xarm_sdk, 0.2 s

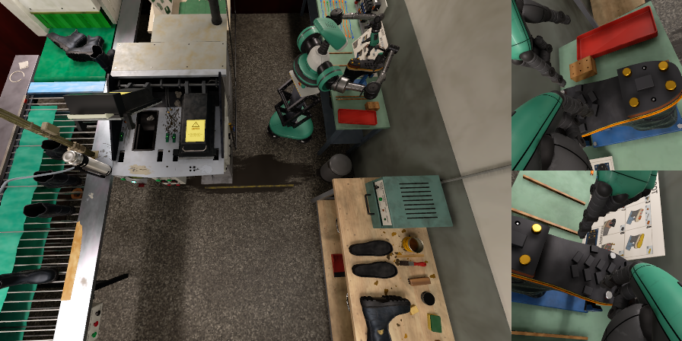R 480 -167 1118, -16 -18 -97, 61 76 -24, 72, tips 15 -13 123, 15 104 124, 6 44 74, -10 40 66, -21 39 60. L 488 10 1120, -2 24 -97, -1 97 24, 72, tips 15 12 123, 16 -105 124, 6 -44 75, -10 -41 66, -21 -39 60. Base. Camera -873 -1035 2448, 10 25 -96, 94 -33 1
right.set_servo_cartesian([479.8, -166.7, 1118.1, -165.9, -0.5, 141.0])
right.set_gripper_position(635)
right.move_thumb(14.7, -12.7, 122.8)
right.move_index(15.3, 104.4, 124.2)
right.move_middle(6.2, 43.6, 73.9)
right.move_ring(-9.7, 40.2, 66.2)
right.move_little(-21.1, 39.4, 59.7)
left.set_servo_cartesian([488.4, 10.2, 1120.4, 165.9, -1.0, -178.9])
left.set_gripper_position(634)
left.move_thumb(15.4, 12.0, 123.1)
left.move_index(15.7, -105.5, 123.8)
left.move_middle(6.4, -43.8, 74.5)
left.move_ring(-10.2, -40.5, 66.0)
left.move_little(-21.2, -39.2, 60.0)
base.move(0.0, 0.0, 0.0)

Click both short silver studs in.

right.set_servo_cartesian([512.7, -182.9, 1103.6, -166.0, -0.1, 141.0])
right.move_thumb(14.7, -12.1, 123.2)
right.move_index(14.9, 105.1, 124.3)
right.move_middle(6.3, 43.2, 73.7)
right.move_ring(-9.8, 40.1, 65.9)
right.move_little(-20.8, 39.4, 59.8)
left.set_servo_cartesian([542.2, -1.4, 1117.0, 165.9, -0.5, -178.9])
left.set_gripper_position(633)
left.move_thumb(15.4, 11.3, 123.2)
left.move_index(16.4, -105.7, 124.2)
left.move_middle(6.5, -43.6, 74.3)
left.move_ring(-10.2, -40.6, 66.0)
left.move_little(-21.5, -38.7, 60.4)
base.move(0.0, 0.1, 0.0)
